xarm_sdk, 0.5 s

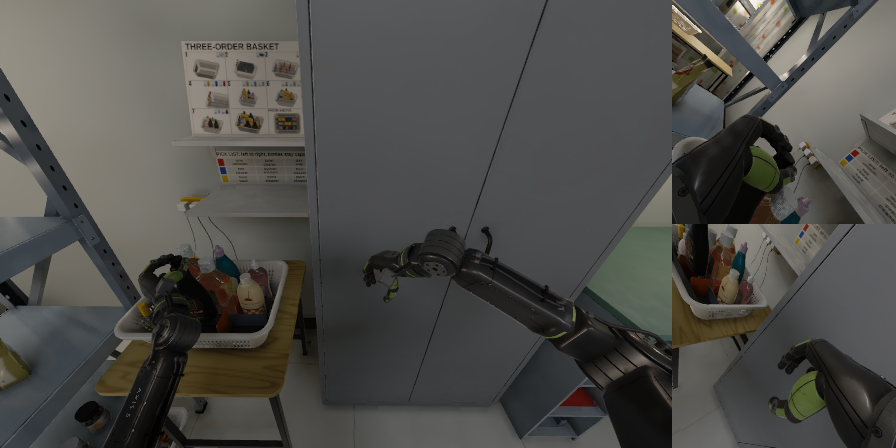R 502 -165 1016, 8 3 -100, 91 41 8, 43, tips 15 17 124, 24 76 126, 6 76 125, -10 40 66, -21 39 59. L 632 357 1052, 100 -7 -1, -7 -98 -16, 21, tips 15 -28 124, 23 -63 125, 7 -67 125, -10 -43 56, -22 -42 51. Base. Head -7 30. Camera 114 -11 1436, 86 -10 -50, -12 -99 0
right.set_servo_cartesian([501.9, -165.3, 1015.9, 175.3, 0.5, 114.2])
right.set_gripper_position(385)
right.move_thumb(14.6, 17.5, 123.9)
right.move_index(23.6, 75.8, 125.6)
right.move_middle(6.3, 76.1, 125.2)
right.move_ring(-9.8, 39.9, 65.8)
right.move_little(-21.3, 38.9, 59.5)
left.set_servo_cartesian([632.2, 356.5, 1051.7, -94.0, -80.6, -90.3])
left.set_gripper_position(189)
left.move_thumb(15.3, -28.4, 123.6)
left.move_index(23.1, -62.7, 124.7)
left.move_middle(6.6, -66.8, 124.8)
left.move_ring(-10.1, -43.2, 55.7)
left.move_little(-22.1, -42.0, 51.0)
base.move(0.0, 0.0, 0.0)
head.move(-6.9, 29.8)

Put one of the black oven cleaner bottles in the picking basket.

right.set_servo_cartesian([501.6, -165.5, 1016.2, 175.2, 0.5, 114.2])
right.move_thumb(14.6, 17.6, 123.9)
right.move_index(23.6, 76.1, 125.6)
right.move_middle(6.3, 76.9, 125.2)
right.move_ring(-9.9, 39.8, 65.8)
right.move_little(-20.9, 39.0, 58.9)
left.set_servo_cartesian([632.3, 353.5, 997.5, -92.0, -79.3, -92.2])
left.set_gripper_position(59)
left.move_thumb(17.2, -45.3, 118.7)
left.move_index(22.0, -55.0, 122.3)
left.move_middle(6.4, -58.2, 121.7)
left.move_ring(-10.4, -42.6, 55.8)
left.move_little(-21.4, -41.2, 50.9)
base.move(0.0, -0.1, 0.0)
